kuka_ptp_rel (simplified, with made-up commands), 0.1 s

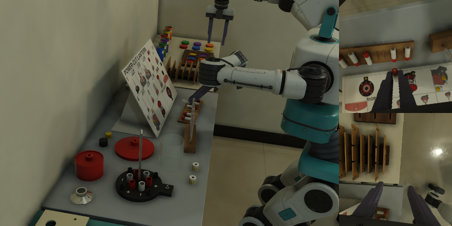R joints 119 29 -122 54 -60 92 92, 590 -303 239, 0 0 -100, -96 -27 0, 58. L joints 88 17 -99 108 -131 95 -69, 517 68 90, 59 20 -78, -32 95 0, 13. Torso joints 289. Base. Camera -83 1420 819, 41 -78 -48, -87 -50 7

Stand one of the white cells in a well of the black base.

L: PTP_REL {A1 1.56, A2 3.01, A3 1.65, A4 1.59, A5 2.66, A6 1.14, A7 -0.55}
L: GRIP(0.0)
